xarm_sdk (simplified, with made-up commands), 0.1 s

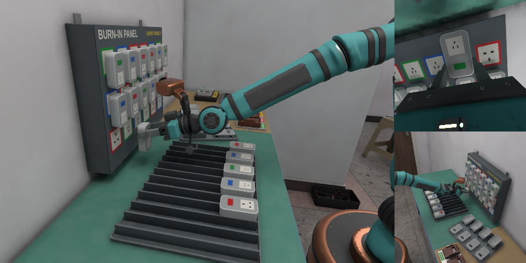R 894 -311 129, 88 -40 -27, 41 91 0, 53. Camera 927 427 437, -24 -89 -39, -97 25 4
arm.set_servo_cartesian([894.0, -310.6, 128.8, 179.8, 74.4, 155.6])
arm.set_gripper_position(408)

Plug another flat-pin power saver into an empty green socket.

arm.set_servo_cartesian([903.7, -316.4, 129.4, 179.9, 74.9, 155.7])
arm.set_gripper_position(362)
